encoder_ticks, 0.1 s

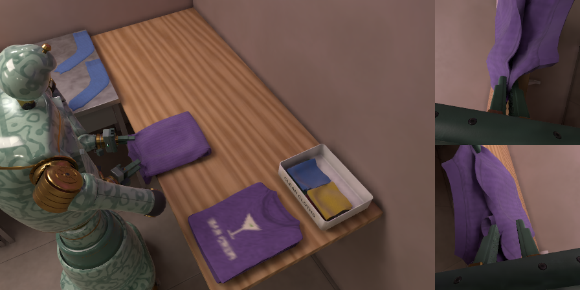R joints 54 7 -135 109 0 -128 77, 296 38 841, 89 42 -17, 22 -8 97, 28. L joints 9 57 -79 108 -75 -69 60, 330 214 808, 93 -34 -10, -10 3 -99, 6. Torso joints 340. Base. Camera 217 -895 1984, 28 58 -77, 88 -47 -3
2659,2122,517,3287,2047,590,2924,28,2149,2698,1146,3280,1198,1258,2728,6,340,0,0,2048

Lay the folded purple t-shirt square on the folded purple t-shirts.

2663,2124,499,3297,2041,578,2901,30,2150,2699,1146,3279,1198,1258,2728,3,340,0,0,2048
